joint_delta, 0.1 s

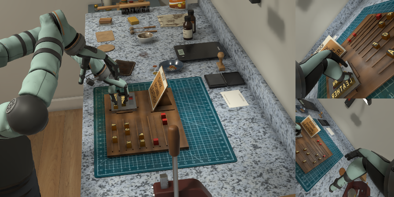R joints 115 83 -60 120 134 -115 103, 420 -206 326, 0 0 -100, 100 0 0, 81, tips 13 -10 103, 18 89 104, 3 90 105. L joints 84 54 -70 112 80 -88 97, 527 98 64, -1 0 -100, -99 16 1, 10, tips 13 -23 105, 13 -56 106, 6 -36 59. Torso joints 238. Base. Camera 260 -1457 952, 20 85 -49, 96 -27 -6

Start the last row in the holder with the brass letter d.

R500501500501500501500500 L540428471495507455585499t500500500i500501500m499499502 B500500500
